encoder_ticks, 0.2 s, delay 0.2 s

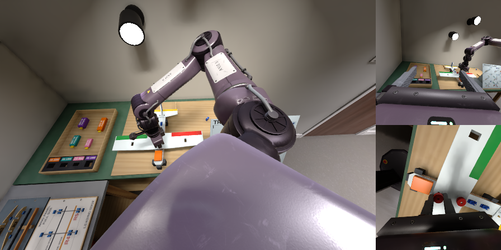R joints 95 46 -123 111 -62 -7 -94, 406 -208 112, 0 -1 -100, 91 -40 0, 23. L joints -33 67 45 93 -60 61 -136, 449 398 402, 48 -88 -7, -87 -48 11, 110. Torso joints 825. Base. Head -53 55. Camera 98 -56 726, 34 -46 -82, -80 -60 0
3130,2575,650,3311,1347,1970,976,23,1675,2807,2556,3109,1367,2739,503,110,825,0,0,2048,1442,2672

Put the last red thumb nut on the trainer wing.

3125,2566,652,3302,1351,1970,978,11,1674,2807,2556,3109,1367,2738,503,110,825,0,0,2048,1442,2672
